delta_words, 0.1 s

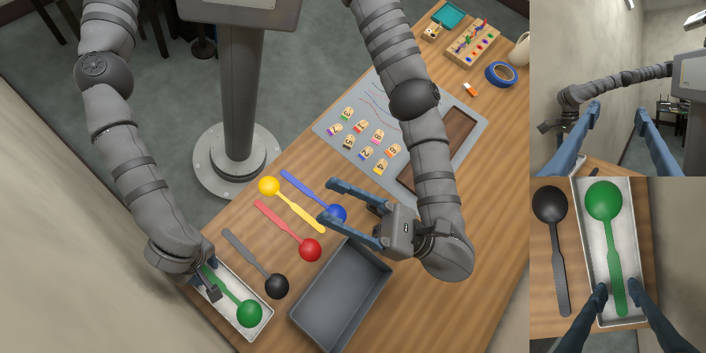R -79 757 54, 12 99 -10, -65 0 -76, 35. L 170 490 159, -92 -13 36, 34 14 93, 60. Camera 787, 9 92 38, 100 -9 0

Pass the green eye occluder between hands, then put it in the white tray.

R left 1 up 36 away 1 open 25 L right 0 tipaway 0
